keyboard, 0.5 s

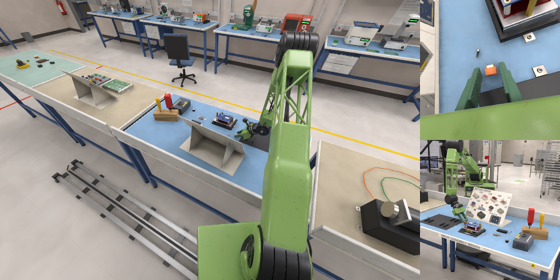R 196 840 821, -59 71 39, 54 0 84, 35. Base. Camera 852, 0 74 68, 100 0 0

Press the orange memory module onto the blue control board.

> f7
